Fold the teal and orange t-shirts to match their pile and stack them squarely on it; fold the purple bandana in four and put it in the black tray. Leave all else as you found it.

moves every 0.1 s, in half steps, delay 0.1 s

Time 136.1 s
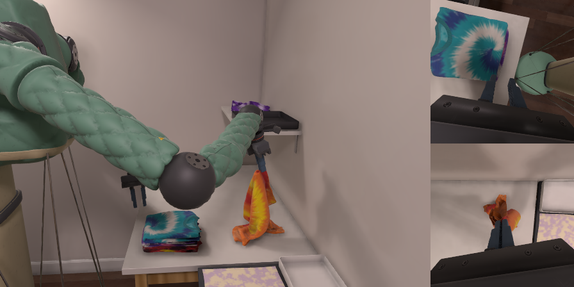C516 R544607519528595514535503406003e481565395 L426650528518592465402514487026e336607644

R494486496502496498500
R490474497504492496500
R486460497504490494500
R484450497506486494500
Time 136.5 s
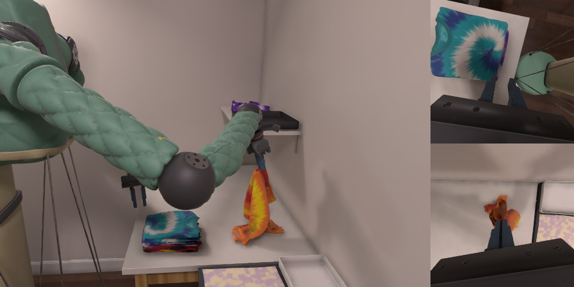C516 R543604519529594516538504408003e480564393 L426650528518592465402514487026e335607644

R478436498507482491500
R474430498507480489500
R472428498507478487500
R474430496507478487500
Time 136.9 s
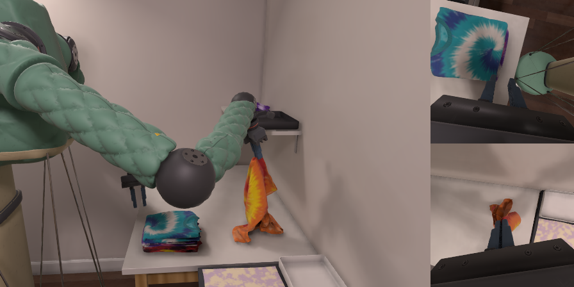C516 R538590519534591525551505414003e480559387 L425650528518592465402514487026e335607644

R474430498509478487500
R472432498509478487500
R472434498509478489500
R472436500507476489500
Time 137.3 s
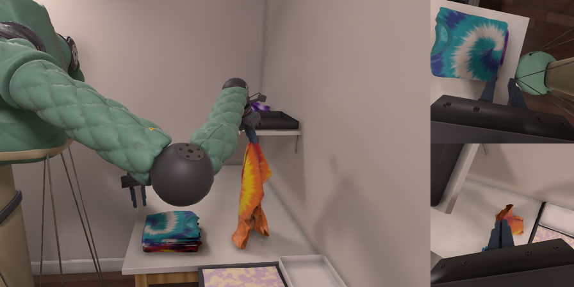C516 R533576519537586536564504424003e479555380 L426650527518592465402514487026e336607644

R470438500507476487500
R470440500509478487500
R470442500509478487500
R470444500507478487500e496480478
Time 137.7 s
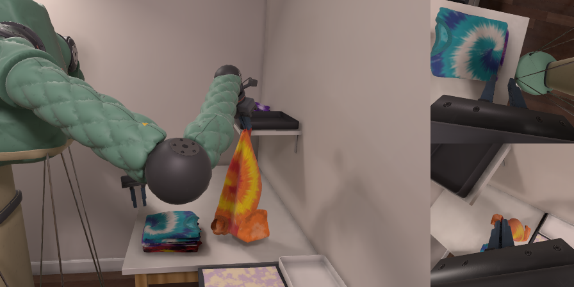C516 R527563519538580547577502436003e478551374 L426650527518592465402514487026e336607644

R468446506507478489500
R467444513509478491500
R462444525509478491500
R461442537509478491500
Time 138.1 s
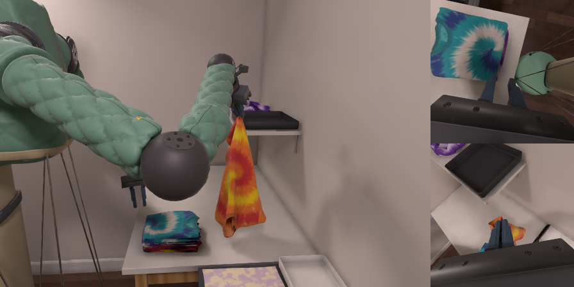C516 R520552521535574558586499449003e478548372 L426650527518592465402514487026e336607644

R458444551507478491500
R456446558507478491500
R455450564509478491500
R455458564509478491500e523496544
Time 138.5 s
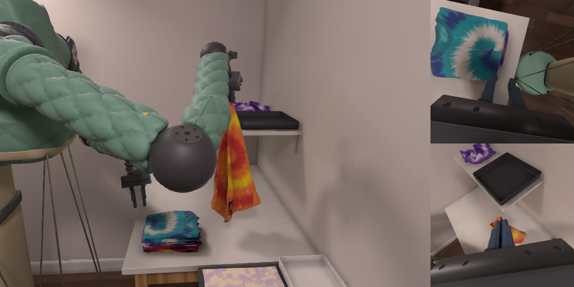C516 R512540532530568567593495463003e482546380 L426650527518592465402514487026e336607644

R453468564509478491500
R454478560509478491500
R456488556508484493500
R456494552504490498500
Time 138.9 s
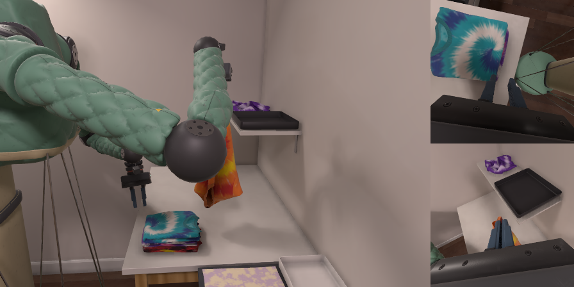C516 R502535546523562575597491478003e486547390 L426650528518592465402514487026e336608644

R456498552502490498500
R456498554502490498500
R456498554504492500500
R452498556504492500500
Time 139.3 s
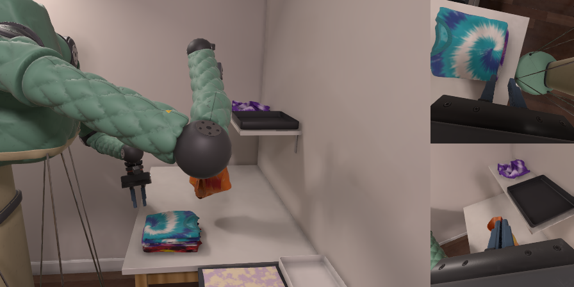C516 R493535558518560578598490484003e489550401 L426650528518592465402514487026e336608644

R452500556502492500500e512506557
R454502556502492500500
R454504556504492500500
R454506556504492498500
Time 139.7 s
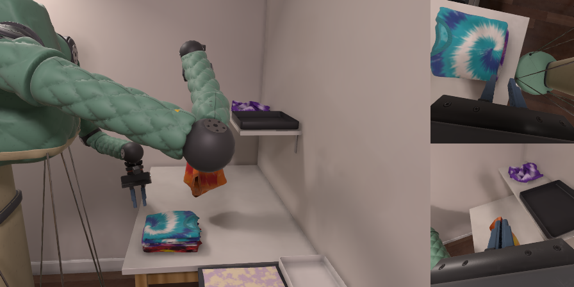C516 R484536571514559580599491490003e492552414 L426650528518592465402514487026e336608643

R460506549502494498500
R465506541502496500500
R472504528502496500500
R479502520502496500500
